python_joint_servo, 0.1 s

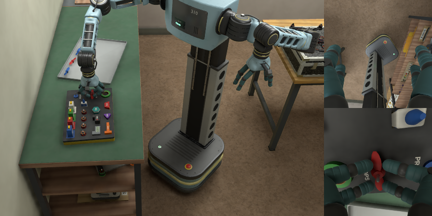R joints 83 43 -112 79 -89 63 -95, 518 -256 877, -1 2 -100, 67 -74 -2, 11, tips 19 -14 109, 19 14 109, -19 14 108, -19 -13 109. L joints 98 118 -68 135 -71 113 -17, 235 422 1173, 0 0 -100, 80 -60 0, 112, tips 19 66 131, 19 -66 131, -19 -66 131, -19 66 131. Torso joints 785. Base. Camera 1289 816 2046, -56 -45 -70, -65 76 3
right.servo_j([1.456, 0.746, -1.959, 1.383, -1.548, 1.091, -1.665])
right.gripper.move(0.011)
right.move_thumb(0.019, -0.014, 0.109)
right.move_index(0.019, 0.014, 0.109)
right.move_middle(-0.019, 0.014, 0.108)
right.move_ring(-0.019, -0.013, 0.109)
left.servo_j([1.704, 2.063, -1.186, 2.358, -1.245, 1.966, -0.301])
left.gripper.move(0.112)
left.move_thumb(0.019, 0.066, 0.131)
left.move_index(0.019, -0.066, 0.131)
left.move_middle(-0.019, -0.066, 0.131)
left.move_ring(-0.019, 0.066, 0.131)
torso.move(0.785)
base.move(0.000, 0.000, 0.000)

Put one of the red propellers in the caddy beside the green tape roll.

right.servo_j([1.455, 0.745, -1.960, 1.382, -1.548, 1.090, -1.665])
right.gripper.move(0.021)
right.move_thumb(0.019, -0.019, 0.109)
right.move_index(0.019, 0.019, 0.109)
right.move_middle(-0.019, 0.018, 0.109)
right.move_ring(-0.019, -0.018, 0.110)
